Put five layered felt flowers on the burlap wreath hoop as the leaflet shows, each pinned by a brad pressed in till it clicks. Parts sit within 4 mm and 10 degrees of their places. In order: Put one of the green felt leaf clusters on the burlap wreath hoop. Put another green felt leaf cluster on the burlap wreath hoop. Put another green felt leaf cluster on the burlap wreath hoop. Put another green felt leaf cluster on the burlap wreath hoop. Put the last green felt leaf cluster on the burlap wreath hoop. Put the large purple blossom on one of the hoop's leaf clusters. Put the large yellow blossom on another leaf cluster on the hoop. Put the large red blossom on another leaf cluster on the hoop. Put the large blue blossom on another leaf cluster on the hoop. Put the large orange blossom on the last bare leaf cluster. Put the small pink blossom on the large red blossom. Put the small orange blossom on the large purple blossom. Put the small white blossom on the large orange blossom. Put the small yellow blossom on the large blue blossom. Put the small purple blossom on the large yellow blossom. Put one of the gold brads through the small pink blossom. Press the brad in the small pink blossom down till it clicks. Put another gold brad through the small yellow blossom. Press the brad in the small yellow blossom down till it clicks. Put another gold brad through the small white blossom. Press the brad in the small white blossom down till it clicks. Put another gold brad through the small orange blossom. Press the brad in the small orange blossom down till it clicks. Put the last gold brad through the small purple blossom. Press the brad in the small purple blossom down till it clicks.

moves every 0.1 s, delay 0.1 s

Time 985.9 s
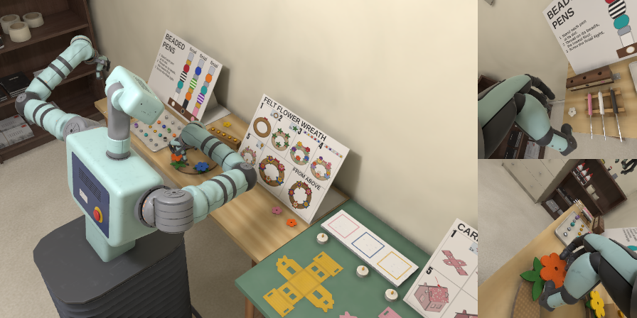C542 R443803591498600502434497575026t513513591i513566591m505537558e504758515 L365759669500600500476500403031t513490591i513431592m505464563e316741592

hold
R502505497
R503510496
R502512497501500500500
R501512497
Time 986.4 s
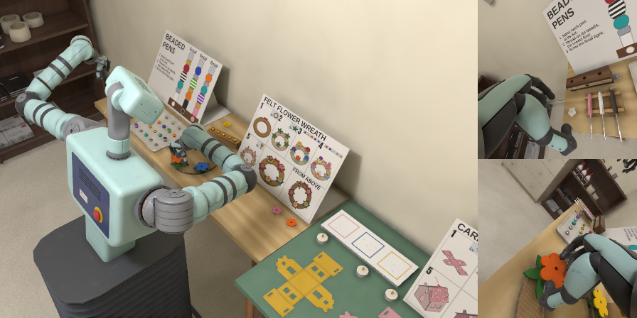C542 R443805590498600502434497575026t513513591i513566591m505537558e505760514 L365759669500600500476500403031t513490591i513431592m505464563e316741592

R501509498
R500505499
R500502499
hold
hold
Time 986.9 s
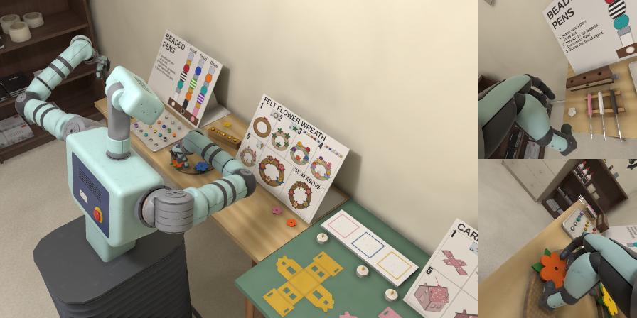C542 R444810590497600503434496575026t513513591i513566591m505537558e504763513 L365759669500600500476500403031t513490591i513431592m505464563e316741592

R499498498500499500500
R498499499t501501500
Ri500499500
Rt500499500i500501500
R500498498t499499500i500502500
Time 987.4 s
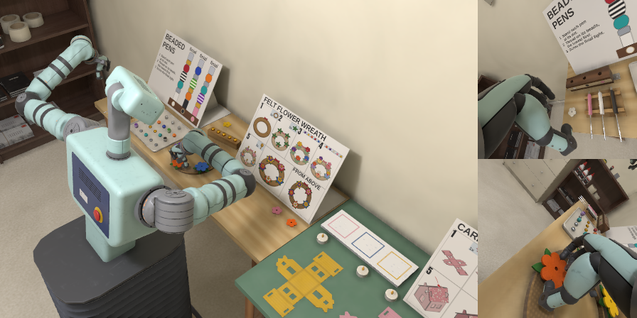C542 R443811590497600503433496574026t513513591i513566591m505537558e504763513 L365759669500600500476500403031t513490591i513431592m505464563e316741592

Rt499498500i500502500
Ri500502500
Rt500498500m500500502
Rm500500503
R500498499m500500503
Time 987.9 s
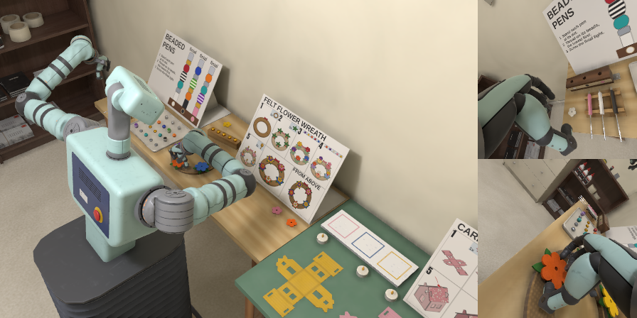C542 R443810590497600503433496574029t512511591i513569591m505537559e504763513 L365758669500600500476500403031t513490591i513431592m505464563e316741592

R500494499m500500502
R500489498t500503499i500497500
R505486495t500502500i500498500
R511485492500501500500t500502500i500498500m500500499
R520487487500502500500t500501500m500500501
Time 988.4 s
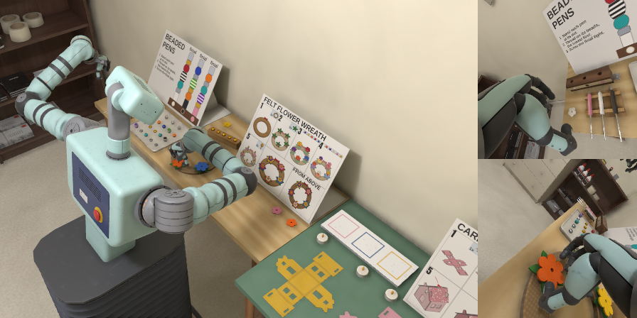C542 R444807589498600503433496574028t513512590i513567591m505537562e505761512 L365759669500600500476500403031t513490591i513431592m505464563e316741592

R529490481t500502500i500498500m500500499
R536494476499502500500t501501500m500500501
R541497474499502500500t500502500i500498500m500500499
R544498473500502500500t501500500i500499500m500500501
R544498472500502500500
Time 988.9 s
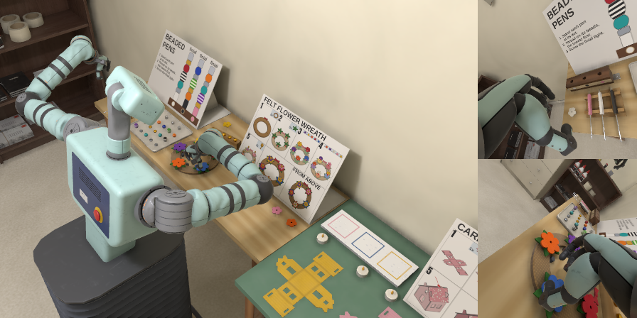C542 R461803579498600503436496577025t513513591i513565591m505537562e518759499 L365758669500600500476500403031t513490591i513431592m505464563e316741592

R543499471499502500500
R544499472499502500500i500501500
R544499473499502500500
R544499473499502500500
R543500472500502500500
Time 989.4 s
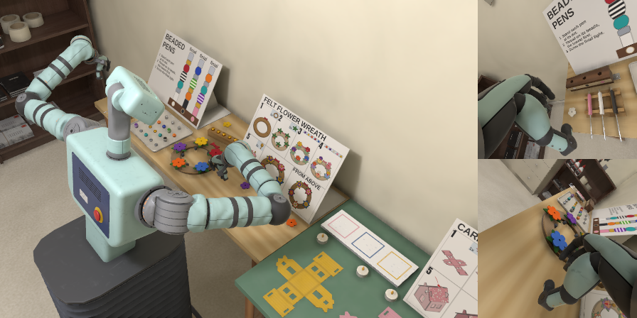C542 R485803564498600503439496579025t514513591i513565591m505537562e528757477 L365758669500600500476500403031t513490591i513431592m505464563e316741592

R543499472500503499500
R544499472
R544499473499502500500
R543499473500502500500
R543499473500502500500
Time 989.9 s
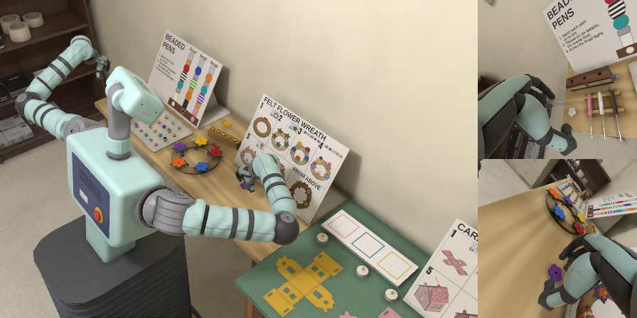C542 R509803548498600503443496582025t514513591i513565591m505537562e531754457 L365758669500600500476500403031t513490591i513431592m505464563e316741592

R543501473499503500500
R541503474
R535507477500502499500
R528510482500502500500
R517512488500502500500
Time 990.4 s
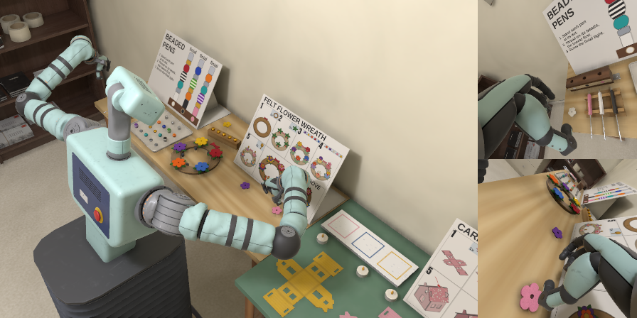C542 R532805534498600503446496584025t514513591i513565591m505537562e530753444 L365758669500600500476500403031t513490591i513431592m505464563e316741592

R508512494500502499500
R503507497
hold
hold
hold
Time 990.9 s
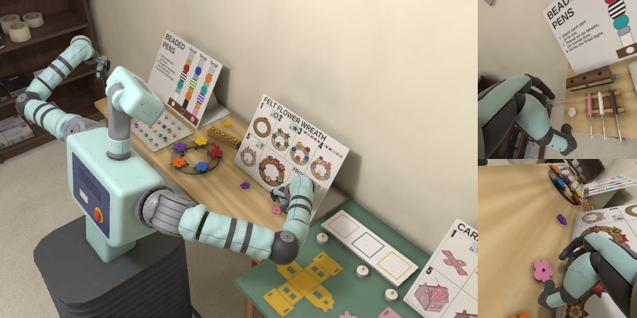C542 R537810531499600503448496585025t514513591i513565591m505537562e529755443 L365758669500600500476500403031t513490591i513431592m505464563e316741592

R500504499500501500500
R499510499
R499510499500501501500
R500507499
R500506499500500500500
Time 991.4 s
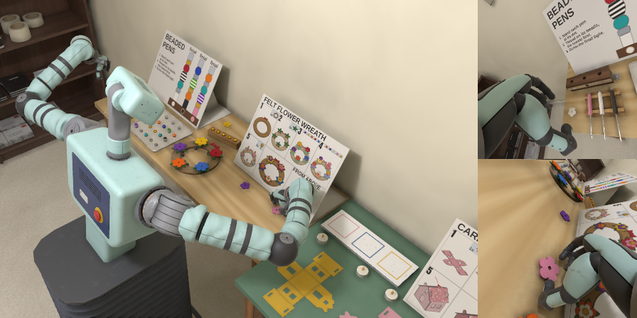C542 R537814531498600503450496586025t514513591i513565591m505537562e529757443 L365758669500600500476500403031t513490591i513431592m505464563e316741592

R499504499
R499502499
hold
hold
Rt500502500i500497500
Rt500504500i500495500
